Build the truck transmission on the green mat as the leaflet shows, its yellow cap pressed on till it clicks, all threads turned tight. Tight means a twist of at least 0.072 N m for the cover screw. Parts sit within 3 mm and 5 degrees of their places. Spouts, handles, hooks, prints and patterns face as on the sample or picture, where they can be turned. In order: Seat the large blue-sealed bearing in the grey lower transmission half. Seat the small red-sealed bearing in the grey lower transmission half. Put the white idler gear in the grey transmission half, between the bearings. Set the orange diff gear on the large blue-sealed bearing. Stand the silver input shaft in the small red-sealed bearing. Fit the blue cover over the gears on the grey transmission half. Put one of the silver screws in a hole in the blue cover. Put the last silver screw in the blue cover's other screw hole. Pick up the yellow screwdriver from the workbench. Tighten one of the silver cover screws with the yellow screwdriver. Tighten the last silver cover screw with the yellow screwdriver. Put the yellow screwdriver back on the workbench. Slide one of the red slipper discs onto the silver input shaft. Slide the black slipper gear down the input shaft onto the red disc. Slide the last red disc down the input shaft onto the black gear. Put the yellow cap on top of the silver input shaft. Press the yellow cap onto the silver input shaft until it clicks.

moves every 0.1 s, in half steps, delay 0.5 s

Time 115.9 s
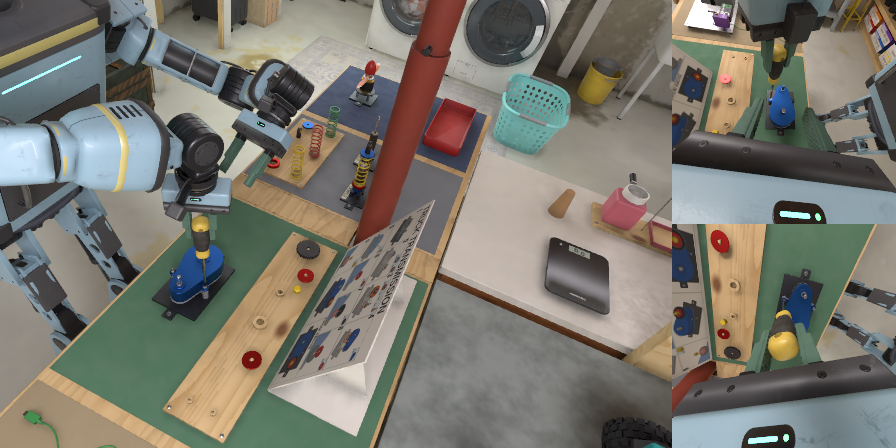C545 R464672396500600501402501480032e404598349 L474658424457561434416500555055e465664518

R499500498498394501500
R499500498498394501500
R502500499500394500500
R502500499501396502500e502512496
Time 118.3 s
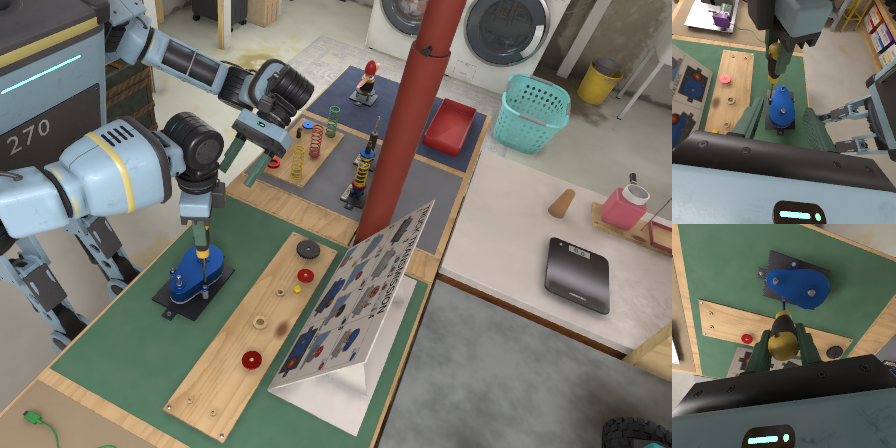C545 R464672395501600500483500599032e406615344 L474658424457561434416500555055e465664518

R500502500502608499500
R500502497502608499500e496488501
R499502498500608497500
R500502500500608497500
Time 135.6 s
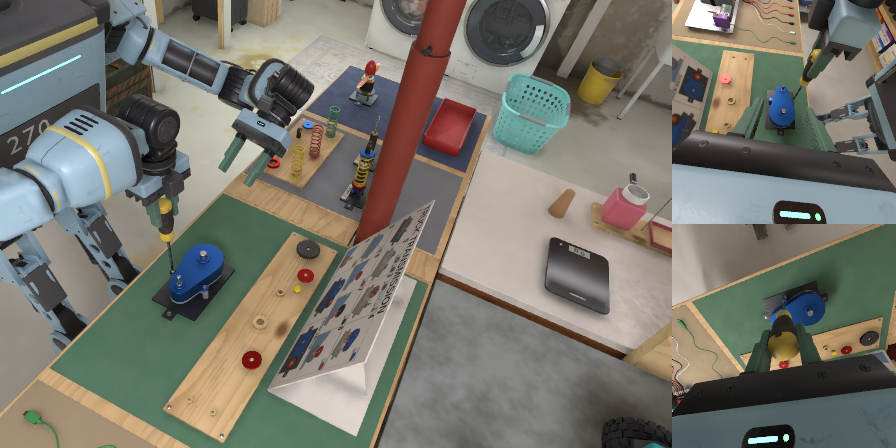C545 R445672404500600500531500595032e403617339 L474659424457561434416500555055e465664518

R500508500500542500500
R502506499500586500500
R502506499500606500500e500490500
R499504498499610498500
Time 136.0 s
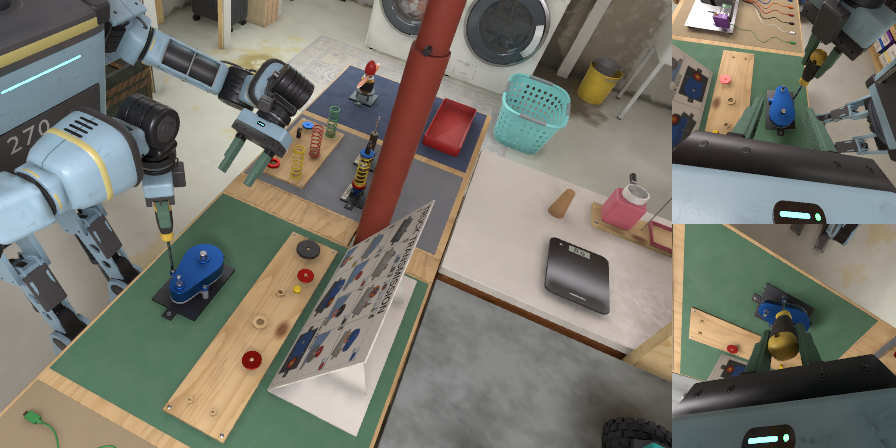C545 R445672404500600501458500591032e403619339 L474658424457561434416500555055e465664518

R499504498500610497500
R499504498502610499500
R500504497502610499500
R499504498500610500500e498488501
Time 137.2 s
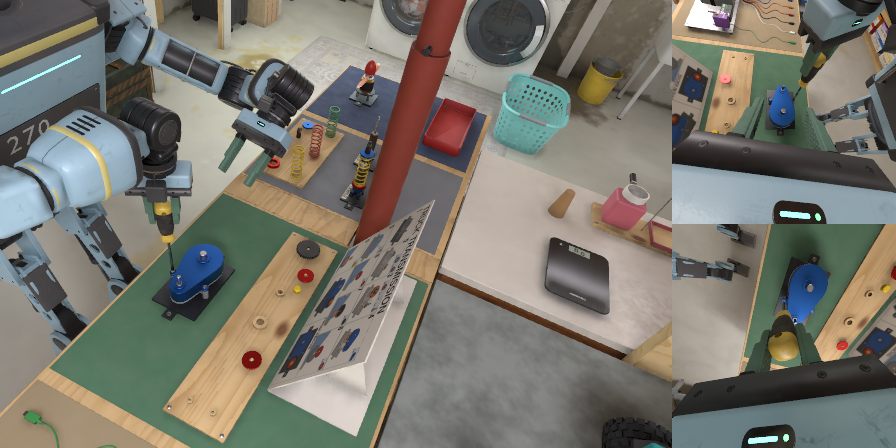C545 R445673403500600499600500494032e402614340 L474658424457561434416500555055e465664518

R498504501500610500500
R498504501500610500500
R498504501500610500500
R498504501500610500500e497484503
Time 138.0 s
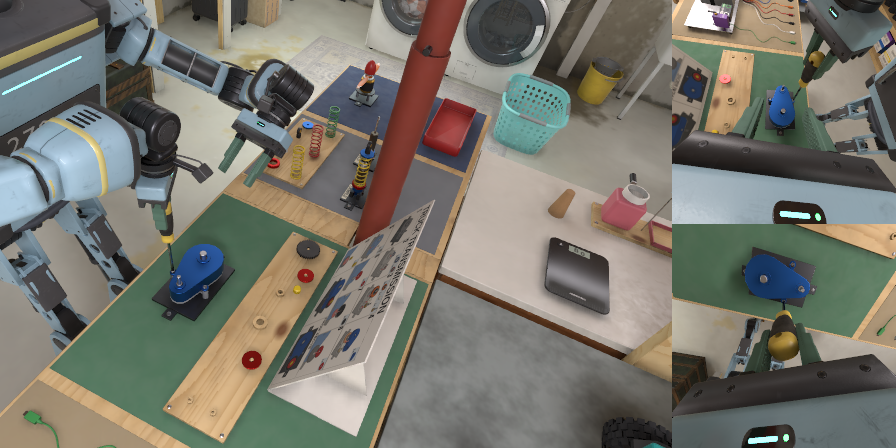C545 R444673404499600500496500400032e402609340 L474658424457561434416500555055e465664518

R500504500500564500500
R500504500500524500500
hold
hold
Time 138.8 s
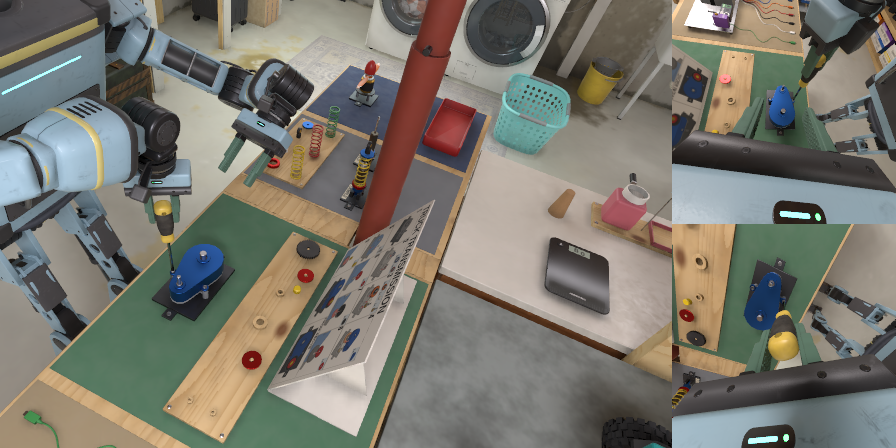C545 R445673404500600501402500479032e401603342 L474658424457561434416500555055e465664518

R499500498500396500500
R499500498500396500500
R499500498498396501500e502510499
R500500500498394501500
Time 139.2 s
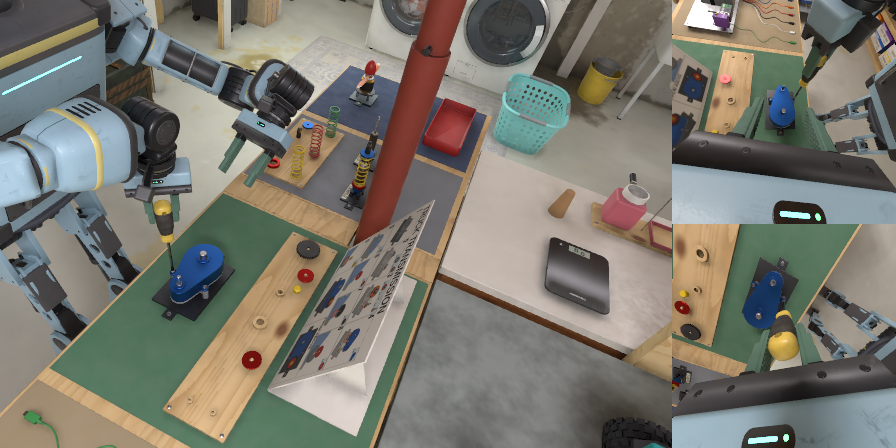C545 R445672404499600500408499461032e401604341 L474658424457561434416500555055e465664518

R500498500501394502500
R500502497500394503500
R503500497500394500500
R502500499500396500500e502508499
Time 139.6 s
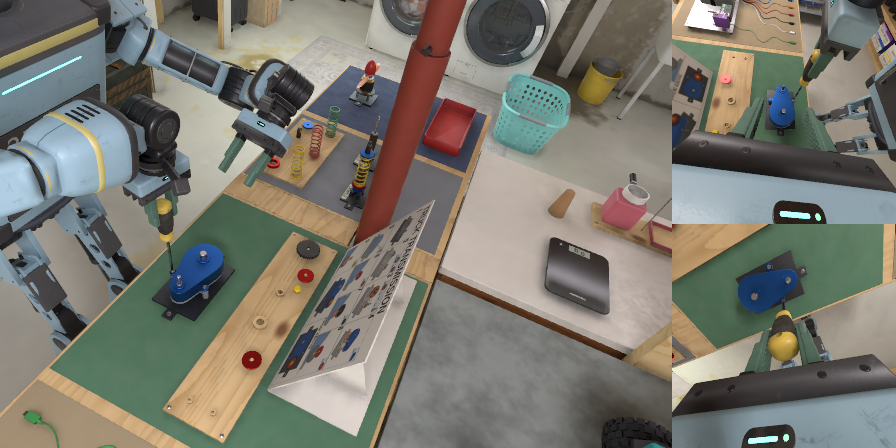C545 R444672404499600500462500408032e401608340 L474658424457561434416500555055e465664518

R500500500498396501500
R500498500498394501500
R503498500500394503500
R502500499500394503500
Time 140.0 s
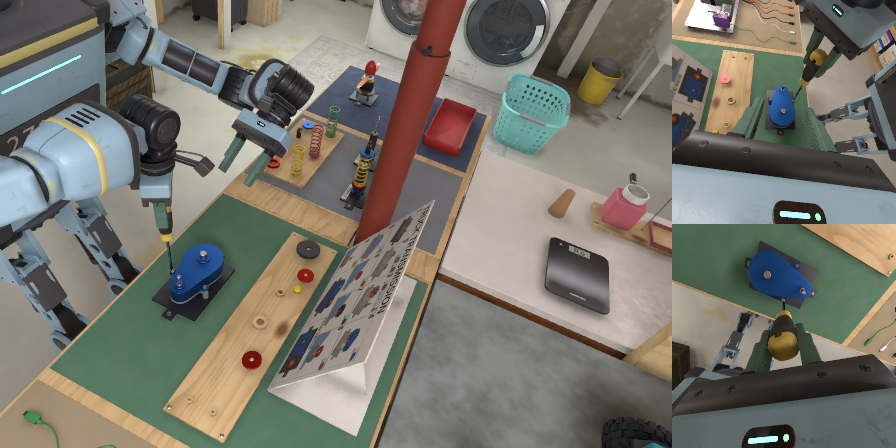C545 R444672403499600500531500405032e402611340 L474659424457561434416500555055e465664518

R501502502501394502500e500506500
R501500502500394500500
R501500502498396501500
R500502500498396501500
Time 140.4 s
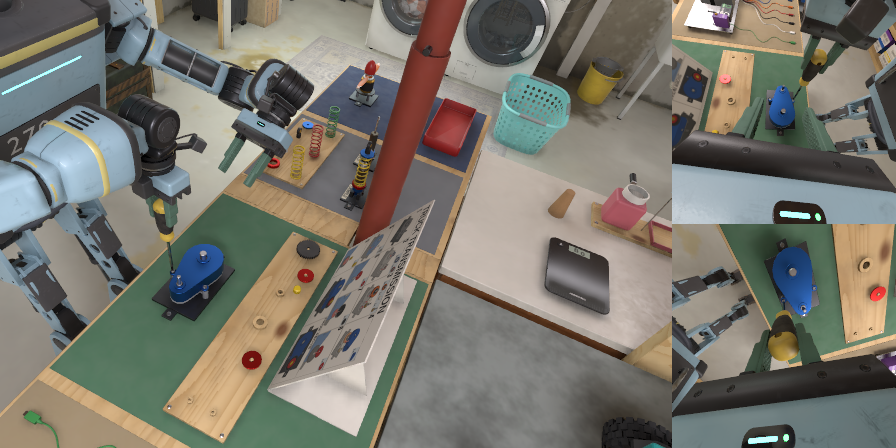C545 R445671403500600499594500466032e402614340 L474658424457561434416500555055e465664518

R503500500498394501500
R501498502498394501500
R500500503500394503500e502504499
R498500501500394503500
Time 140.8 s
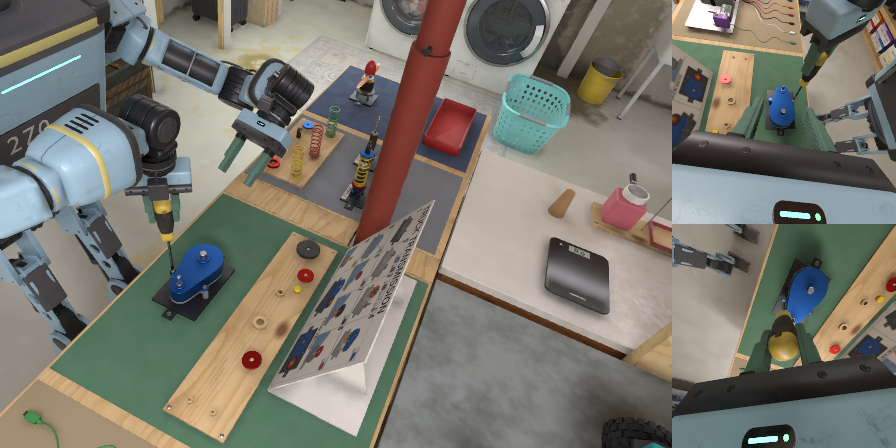C545 R445671403500600499594500535032e402615339 L474658424457561434416500555055e465663518

R500500500498394501500
R501500502500402500500
R501506502500440500500
R500512500500488500500
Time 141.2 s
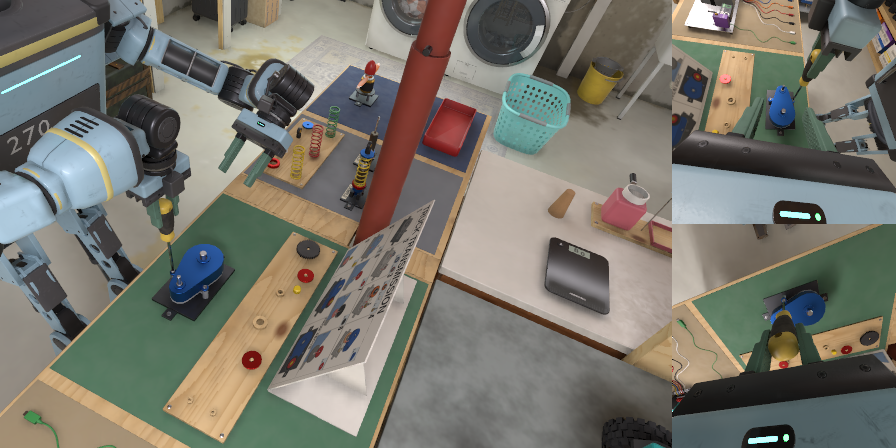C545 R445672404501600500530500595032e403618339 L474658424457561434416500555055e465664518

R500510500500542500500
R500506497500586500500e498492501
R500506497502606499500
R499504498500610497500
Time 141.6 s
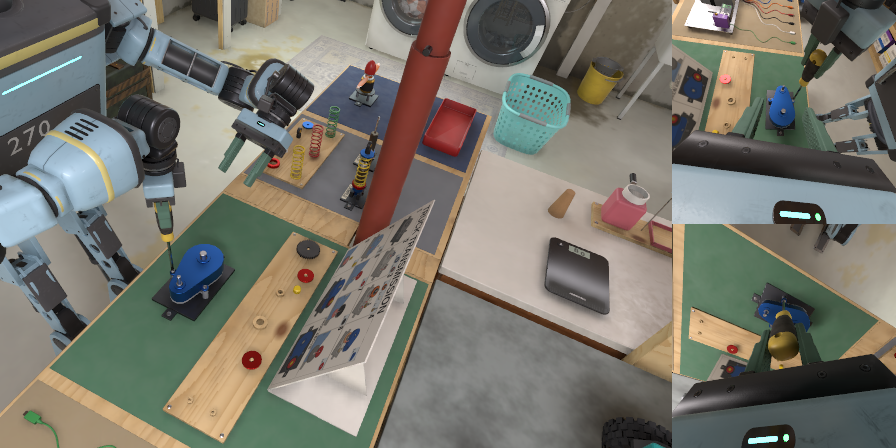C545 R445672404500600500463500593032e403620339 L474658424457561434416500555055e465664518

R499504498499610498500
R500504497500610500500
R500504497502608499500e500488500
R499504498500608497500
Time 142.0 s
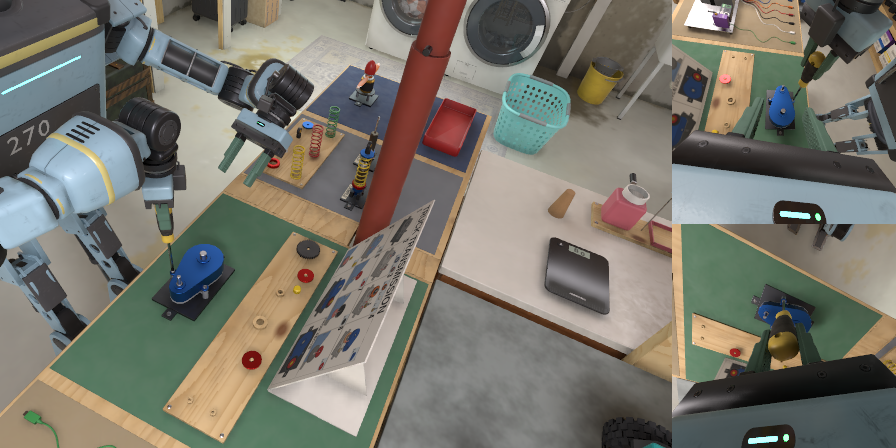C545 R445673404500600500487500599032e403620339 L474659424457561434416500555055e465664518

R499504498499610498500
R499504498499610498500
R499504498500610500500
R497504500500608497500e497488503
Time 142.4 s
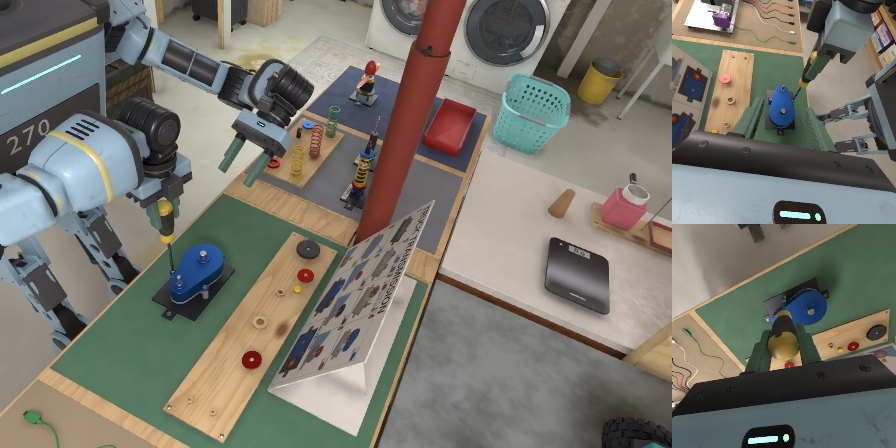C545 R445673403500600500572500569032e403617339 L474659424457561434416500555055e465664518

R497504500499608498500
R499504498500610500500
R500504500500610500500
R498504501500608500500e498486501
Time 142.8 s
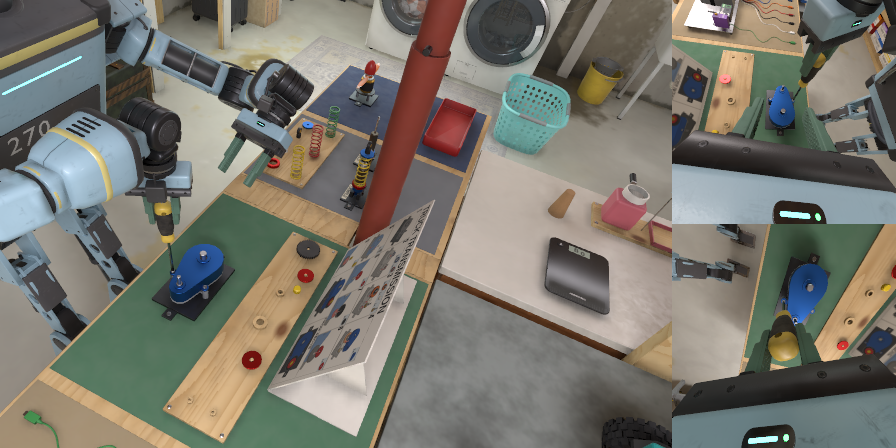C545 R445673403499600499600501494032e403616339 L474658424457561434416500555055e465664518

R498504501499608498500
R498504501499608498500
R498504501502608499500
R500504500502610499500
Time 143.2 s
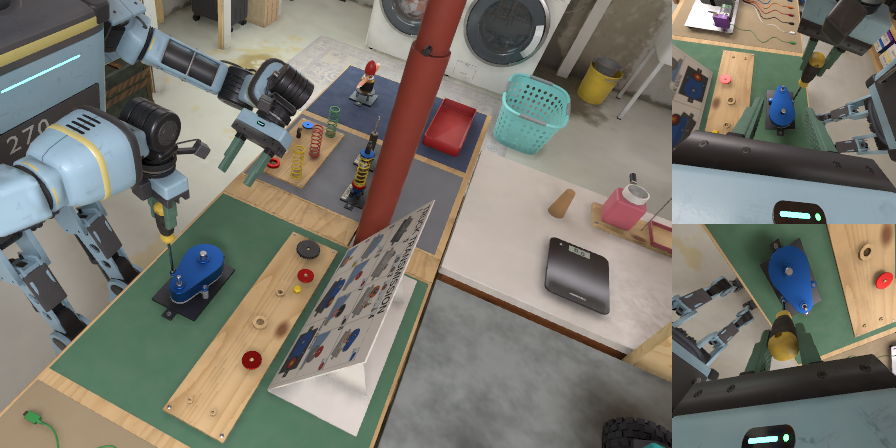C545 R445673403499600499570500429032e402614340 L474658424457561434416500555055e465664518

R500504500500610500500e498484504
R501504502500608500500
R501504502500608500500
R500504500500602500500
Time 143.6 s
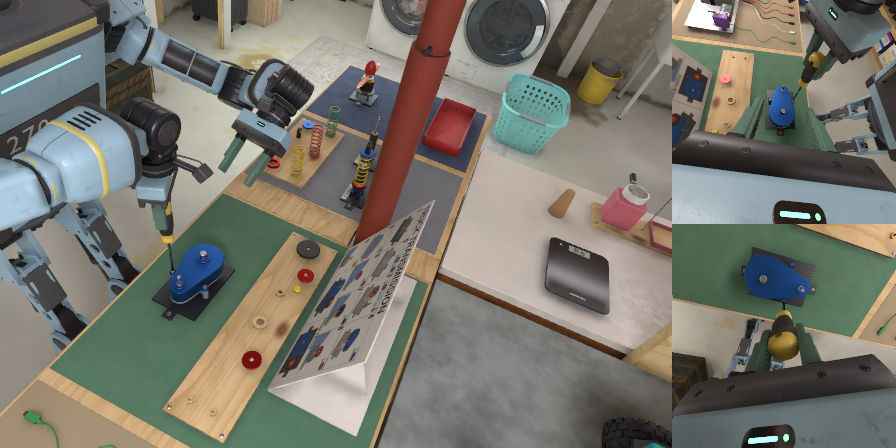C545 R444673404499600500485500401032e402611340 L474658424457561434416500555055e465664518

R500504500500562500500
R500504500500522500500
hold
hold
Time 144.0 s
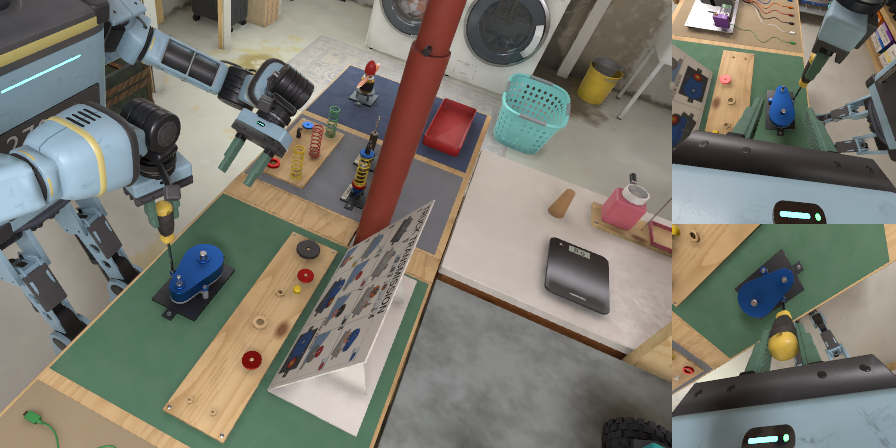C545 R445673404499600501417500444032e401608341 L474658424457561434416500555055e465663518

R499498498500482500500
R499492498500462500500
R499490498498434501500e500500500
R498494501498408501500e503504500
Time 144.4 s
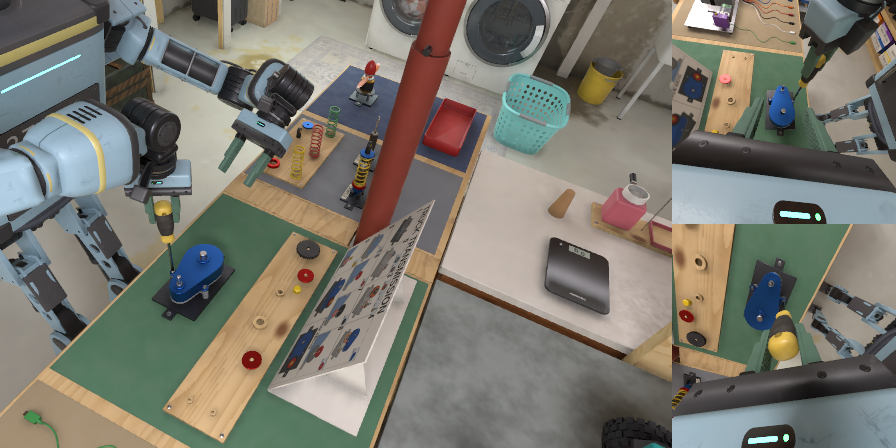C545 R445673404500600501402500480032e401607341 L474658424457561434416500555055e465663518

R500500500500396503500
R499500498500394503500
R500498497500396500500
R499500498500396500500
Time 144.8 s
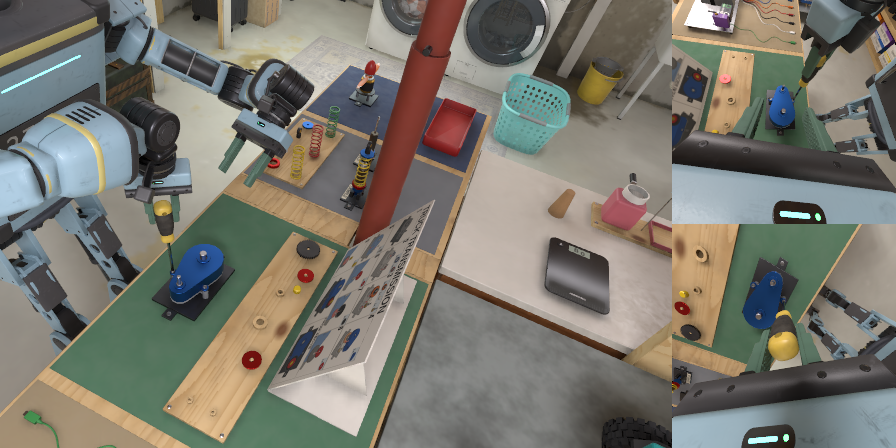C545 R445672404500600501408500461032e401607341 L474658424457561434416500555055e465663518

R500500500500394500500e502508499
R500500497498394501500
R502500499498394501500
R502500499500394503500
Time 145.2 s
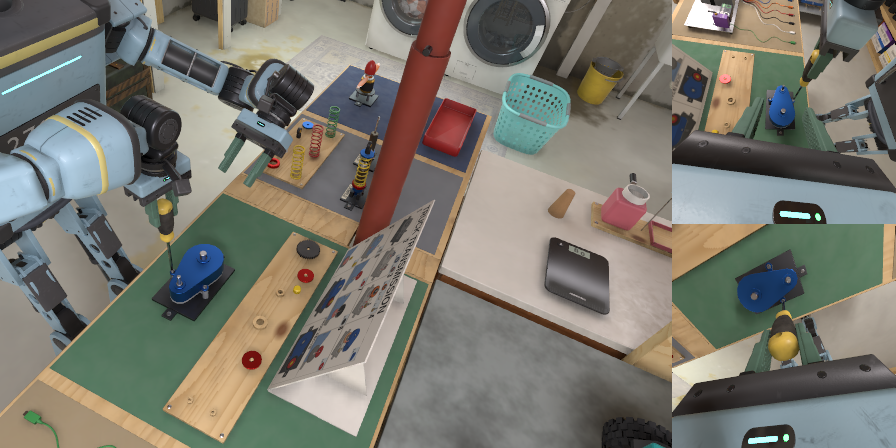C545 R444672404498600500462500407032e402610340 L474658424457561434416500555055e465664518

R502500499500394503500
R502500499500396500500e500506500
R502500499500396500500
R500500500498394501500
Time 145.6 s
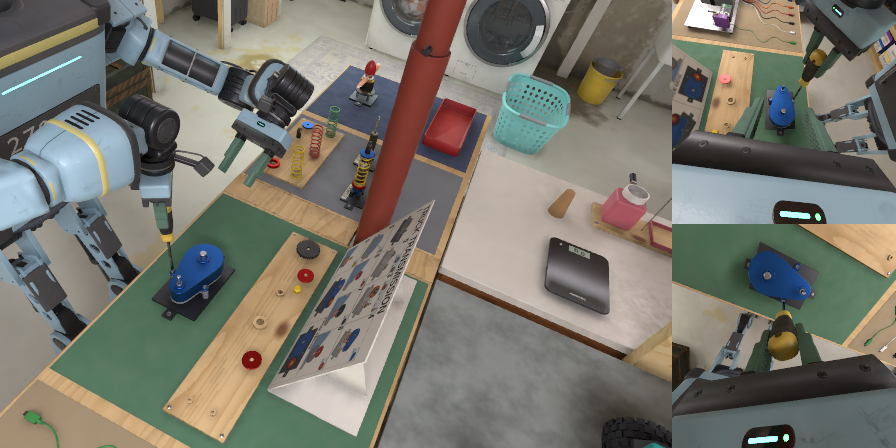C545 R444672403499600499540500408032e402613340 L474658424457561434416500555055e465664518

R501502502500394503500
R501500502500394503500
R501500502498394501500e500504500
R501500502498394501500
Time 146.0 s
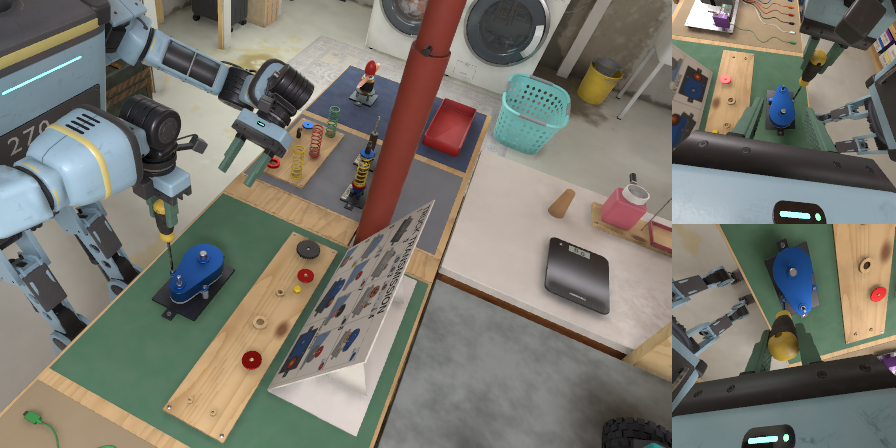C545 R445672403500600499594500465032e402615339 L474658424457561434416500555055e465664518

R501500502498396501500
R501500502500396503500
R501498502501394502500
R501500502500394500500
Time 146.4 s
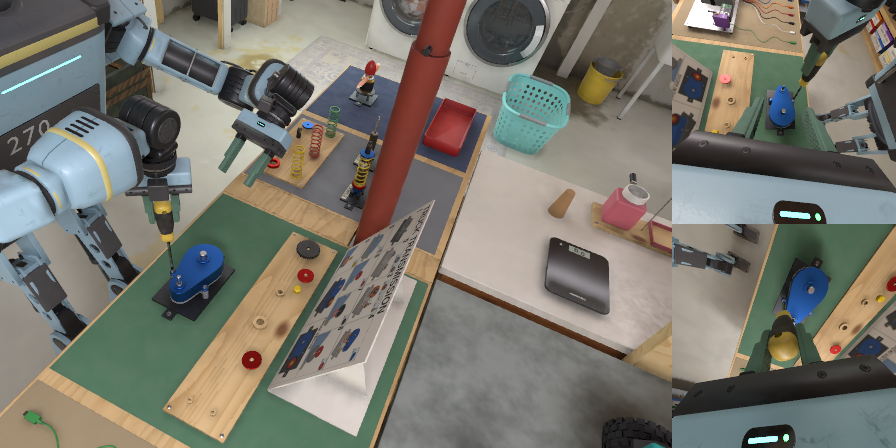C545 R445672403500600499594501535032e403617339 L474659424457561434416500555055e465664518

R498500501498394501500e502502499
R498500501498402501500
R498506501500440500500
R500510500500486500500
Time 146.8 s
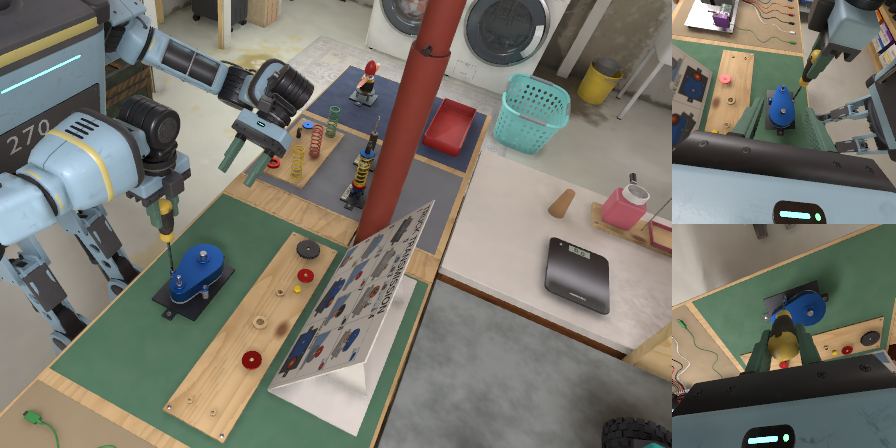C545 R445672404500600499540501592032e403619339 L474659424457561434416500555055e465664518

R502510499500542500500
R502506499500588500500
R502506499500606500500
R500504497502610499500e497490500
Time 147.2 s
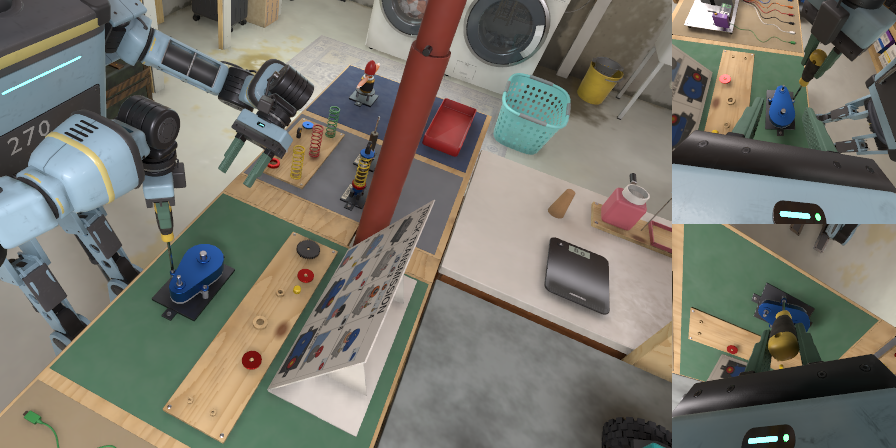C545 R445672404500600500464500593032e403620339 L474659424457561434416500555055e465664518

R499504498500610497500
R499504498500610497500
R499504498502610499500
R500504497502610499500
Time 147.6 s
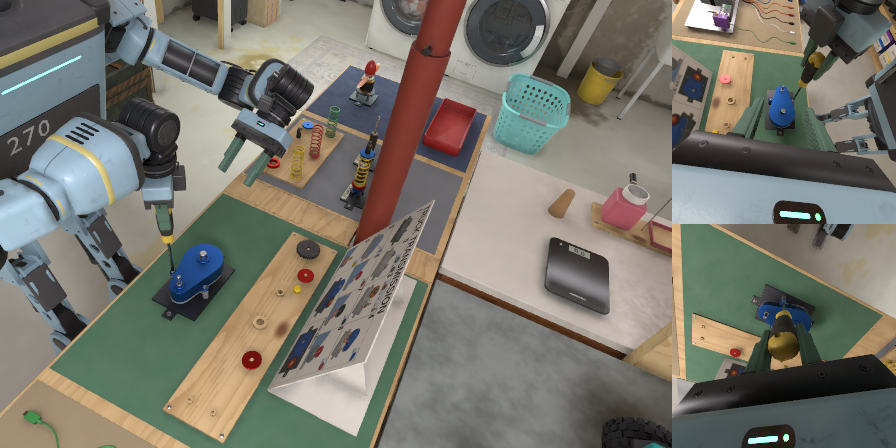C545 R445673404500600500497500600032e403621339 L474658424457561434416500555055e465664518

R499504498500610500500e500490500
R499504498499610498500
R497504500499608498500
R497504500499608498500
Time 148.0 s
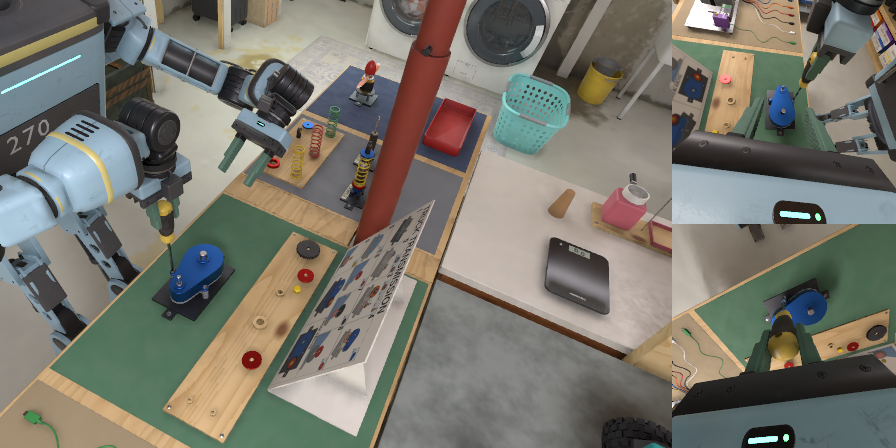C545 R445673403500600499572500569032e403619339 L474659424457561434416500555055e465664518

R499504498502610499500
R499504498502610499500e497488500
R498504501500610500500
R498504501499610498500
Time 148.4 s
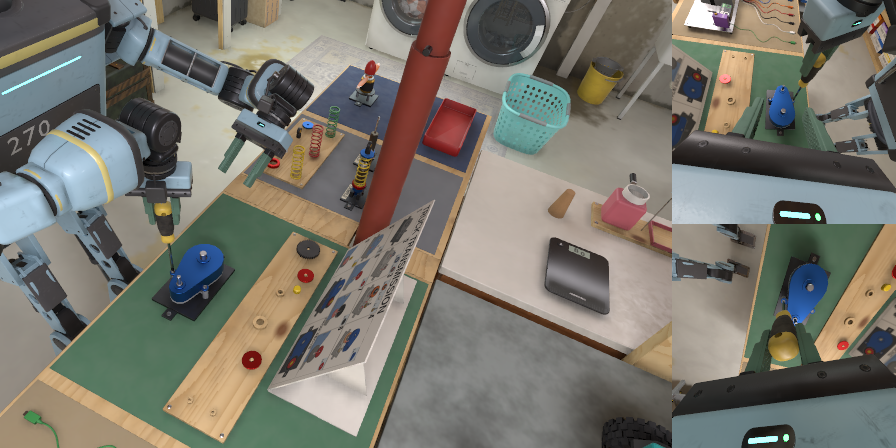C545 R445673403499600499600500494032e403617339 L474659424457561434416500555055e465664518

R498504501499610498500
R500504500500610500500
R500504500500610500500e497486503
R500504500500610500500
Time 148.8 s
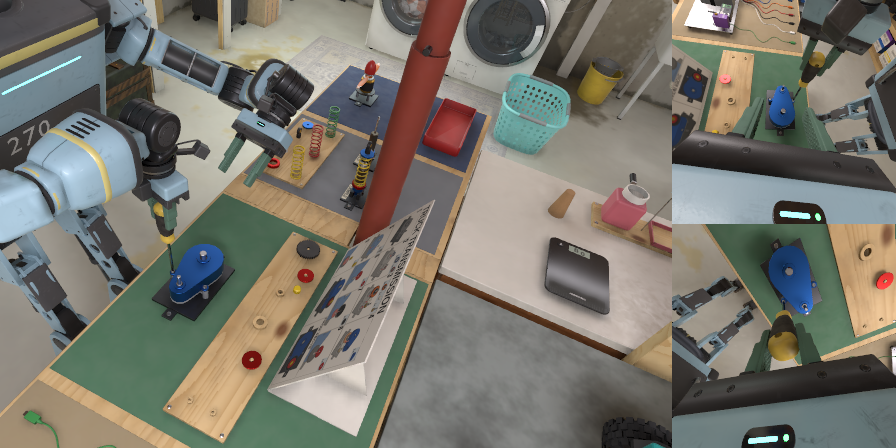C545 R445673403499600500571501429032e402616339 L474658424457561434416500555055e465664518

R498504501500608500500
R500504500500608500500
R500504500500608500500
R500504500500602500500e501484504
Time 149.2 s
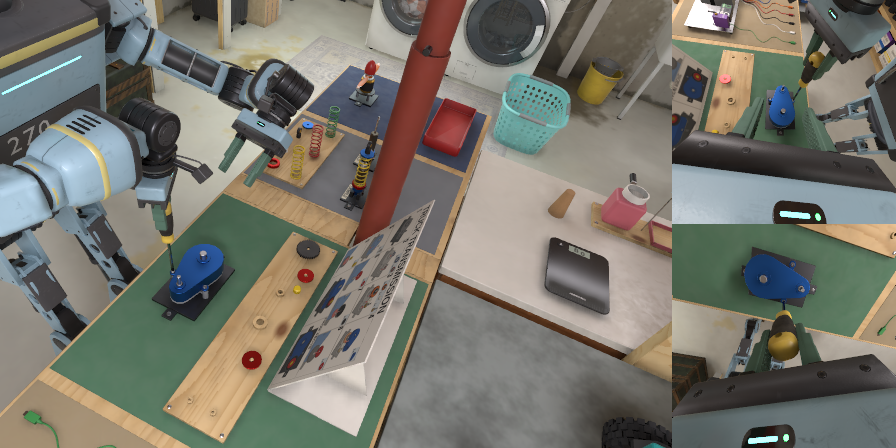C545 R444673404499600500485500401032e402613340 L474658424457561434416500555055e465664518

R500504500500564500500
hold
hold
hold
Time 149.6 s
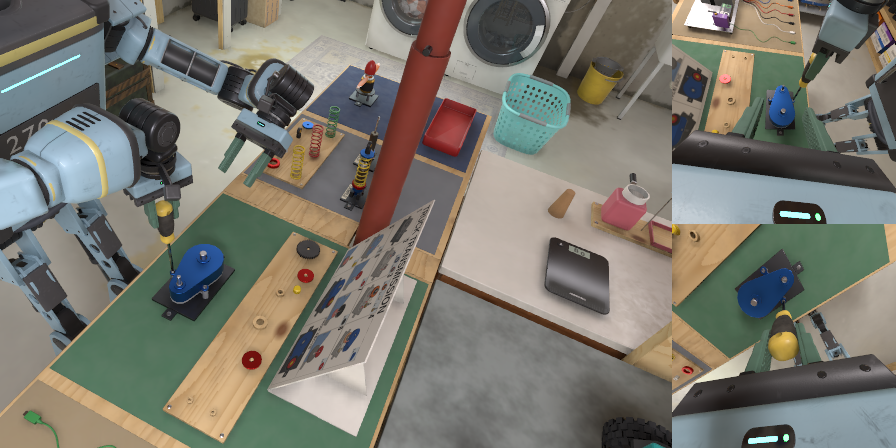C545 R445673404499600501417500444032e401610340 L474659424457561434416500555055e465664518

R500498500498484501500
R499492498498464501500
R497490500498434501500
R497496500500408500500
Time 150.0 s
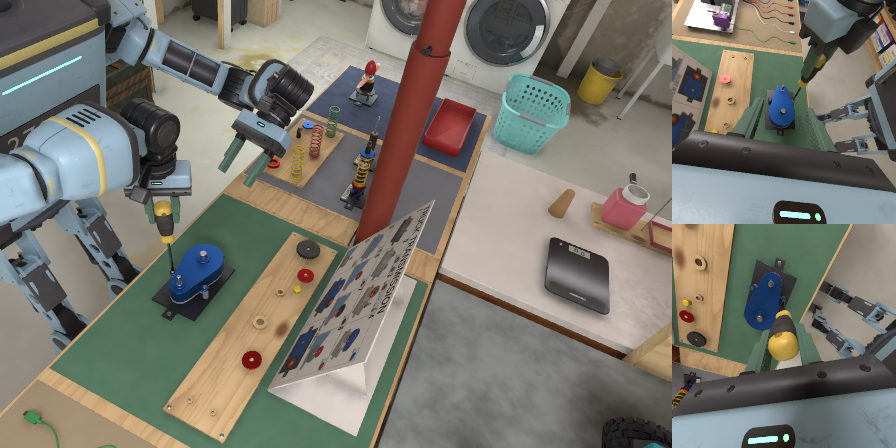C545 R445673404500600501402500480032e401609340 L474658424457561434416500555055e465664518

R499500498500396503500
R500500497500394503500e502510499
R502500499500394500500
R500500500500396500500
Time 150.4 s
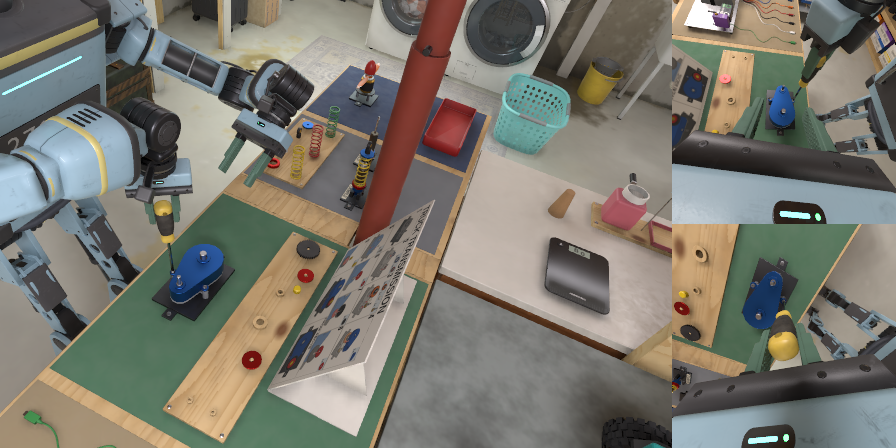C545 R445672404499600501408499461032e402609340 L474658424457561434416500555055e465664518

R499500498498396501500
R502498499498394501500
R502500499500394503500e500508500
R502500499501394502500
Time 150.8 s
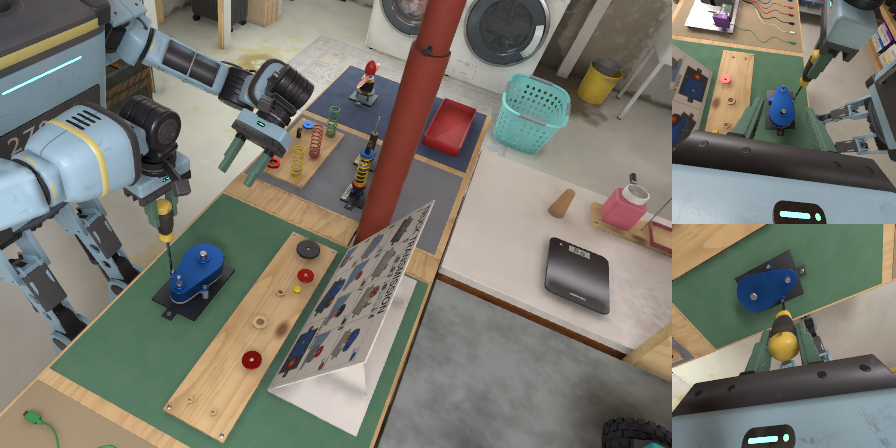C545 R444672404498600500453499412032e402611340 L474658424457561434416500555055e465664518

R502500499500394500500
R500502500498396501500
R503498500498396501500
R503498500500394503500e502504499
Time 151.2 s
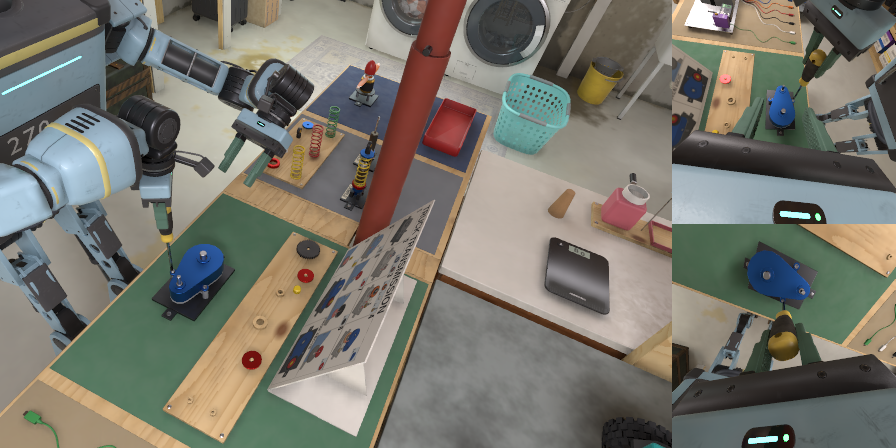C545 R444672403499600499540500409032e402615340 L474658424457561434416500555055e465664518

R500502500500394503500
R500500500498394501500
R501498502500394500500
R501500502501394502500
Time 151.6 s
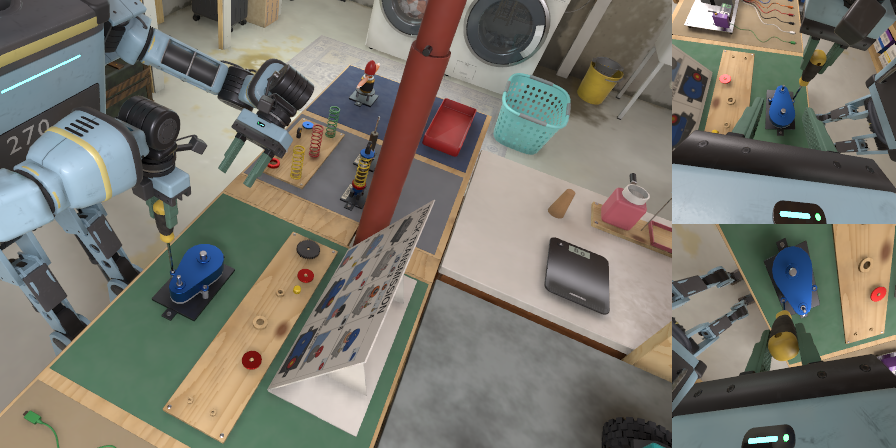C545 R445672403500600499594500465032e403617339 L474659424457561434416500555055e465664518

R501500502498396501500e500504500
R501500502498396501500
R501500502498394501500
R500502500500394503500
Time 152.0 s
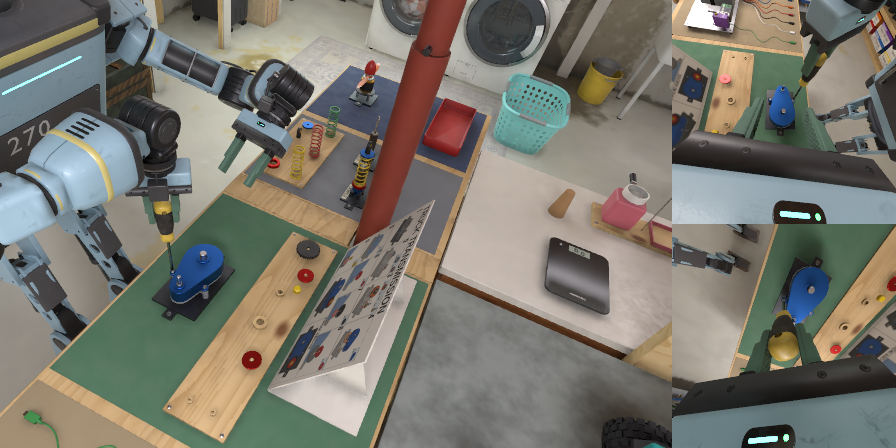C545 R445672403500600499590500544032e403619339 L474658424457561434416500555055e465664518

R498498501498394501500
R498500501498402501500e500500500
R500506503500440500500
R501512502500486500500
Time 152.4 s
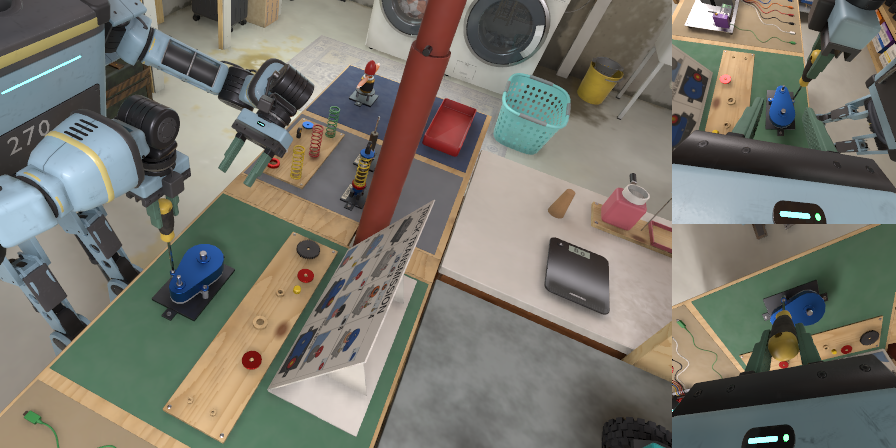C545 R445672404501600500531500595032e403620339 L474658424457561434416500555055e465664518

R500510497500542500500
R500506497502588499500
R500506497502606499500
R500504497500608500500
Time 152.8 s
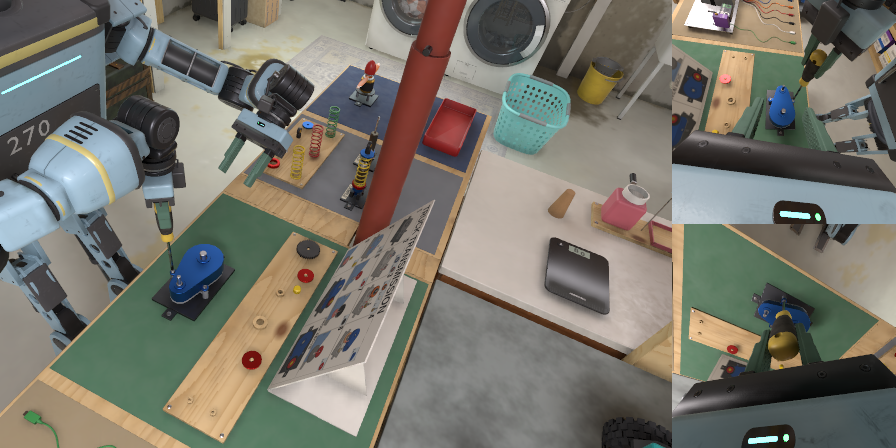C545 R445672404500600500464500593032e403621339 L474658424457561434416500555055e465664518

R500504497500610500500e501490502
R499504498499612498500
R499504498500610497500
R499504498500610497500
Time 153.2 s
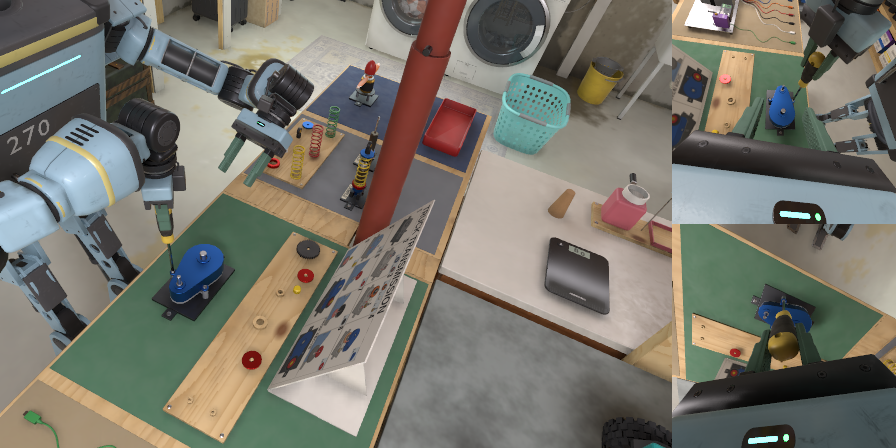C545 R445673404501600500497500600032e403622339 L474658424457561434416500555055e465664518

R499504498502610499500
R499504498500610500500e498490501
R499504498500610500500
R497504500499610498500
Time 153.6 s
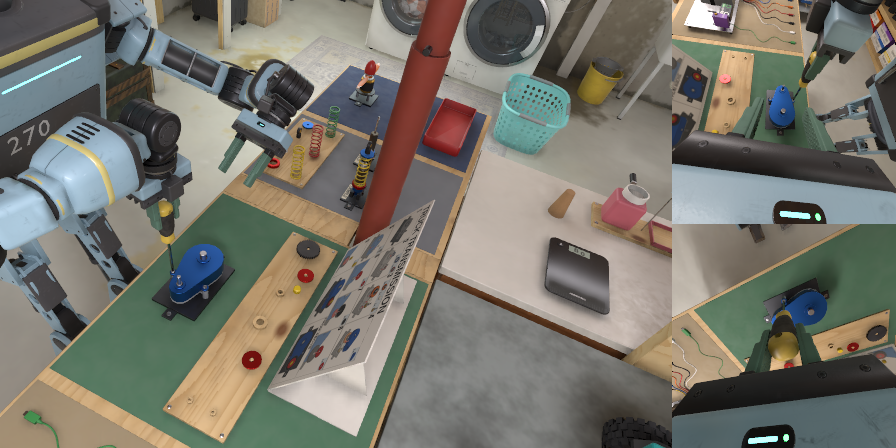C545 R445673403500600499564500577032e403620339 L474659424457561434416500555055e465664518

R497504500499610498500
R498504501500610500500
R500504500500612500500
R498504501500604500500e498488501
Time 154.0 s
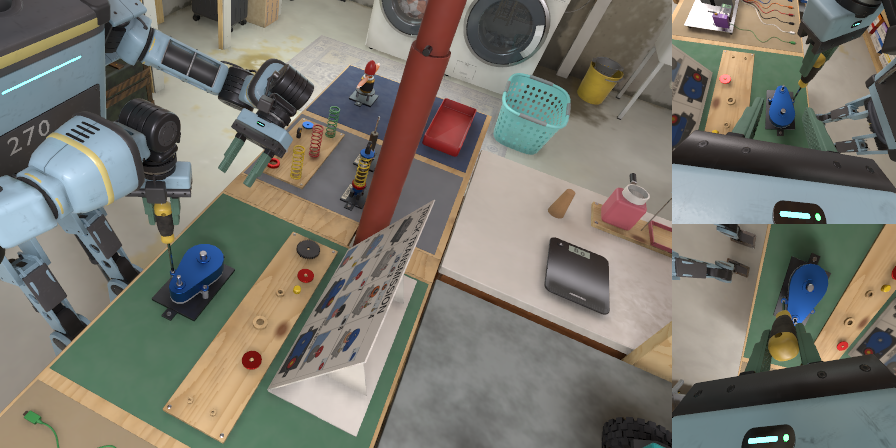C545 R445673403499600499600501494032e403618339 L474658424457561434416500555055e465663518

R499504498500566500500
R499504498
hold
hold
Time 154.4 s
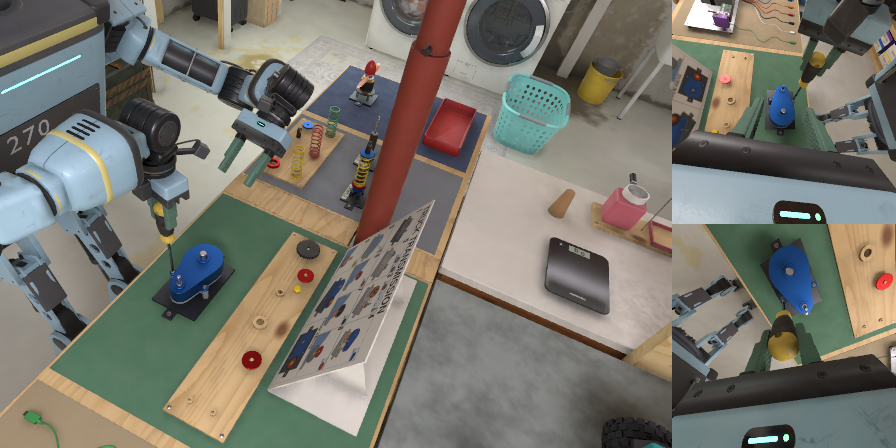C545 R445673403499600499564500423032e403617339 L474659424457561434416500555055e465664518

R500502500498488501500
R500500500498472501500
R499492498498464501500
R499482498500466500500
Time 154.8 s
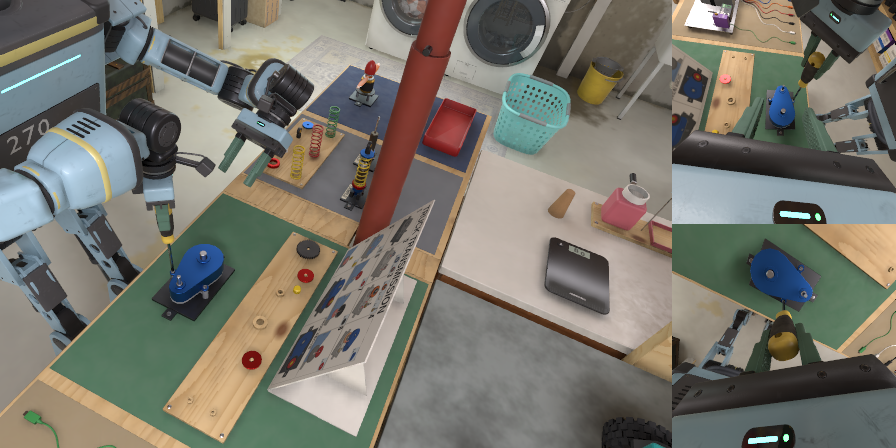C545 R444673403499600500530500405032e402616339 L474658424457561434416500555055e465664518

R500472500500480500500
R502464499502492499500
R506456492514490491500
R513456481527484480500
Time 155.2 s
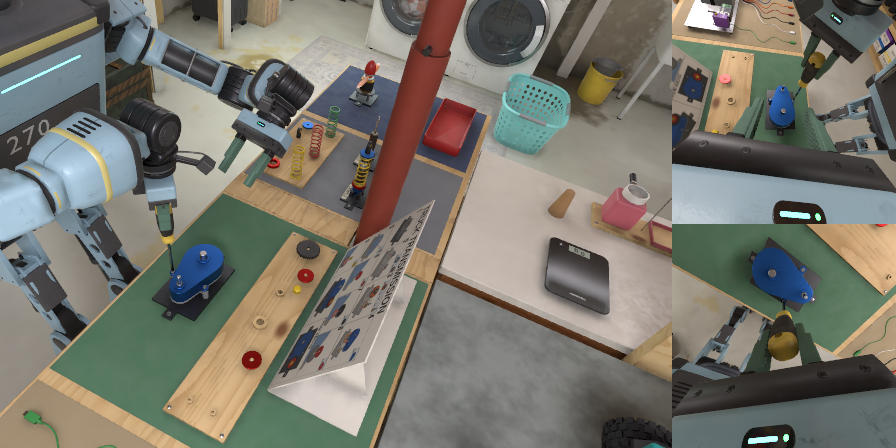C545 R444673404499600500543500410032e402616339 L474659424457561434416500555055e465664518

R521468472540480470500
R527484467547474463500
R530498470551472458500
R532506476548474455500e414574444 L500500497
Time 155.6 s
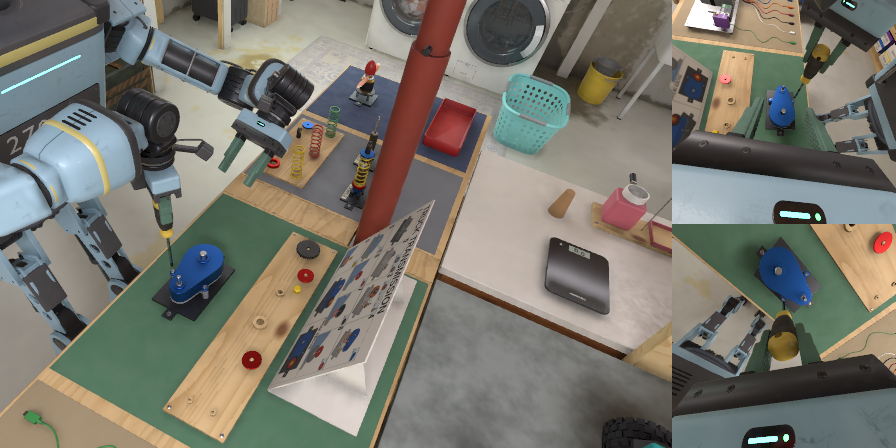C545 R445667403500600501555501417032e400614337 L474658424457561434416500555055e465663518

R536514481543478454500 L495500488
R535518486537480457500 L488502473
R526516491529486466500 L478504451
R519512495519492476500 L468504433
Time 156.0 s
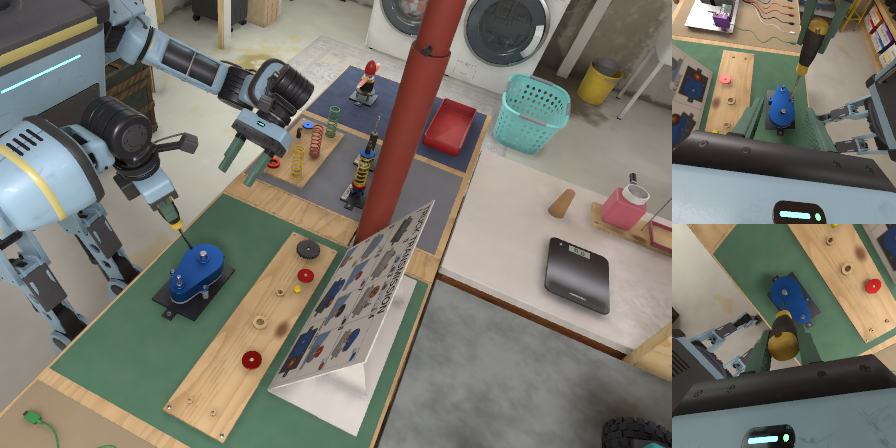C545 R450661397521592534570510429032e383625322 L474658424457561434416500555055e465664518

R510506497508498488500 L464510426
R503502500502500496500 L463520427e494514443
L466528437
L471532449
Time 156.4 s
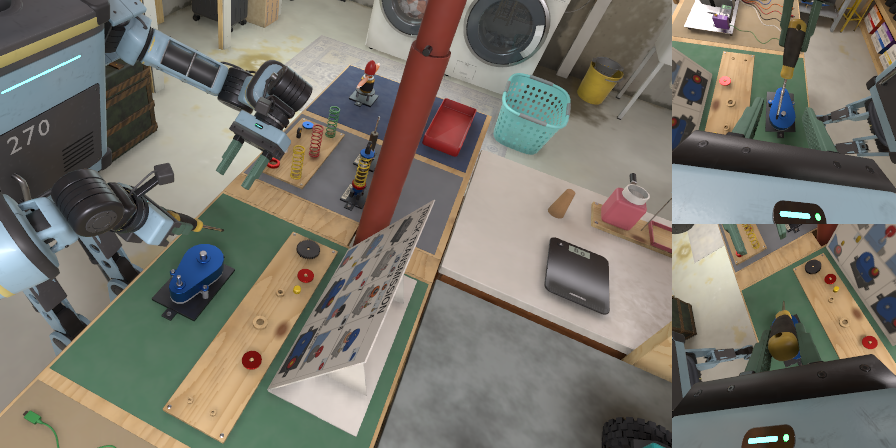C545 R457664393540566563582504444032e370640316 L473659420457561434416500555055e465664513

L476526462
L482522476500500500460
L491514486500500500460
L499506496500500500460
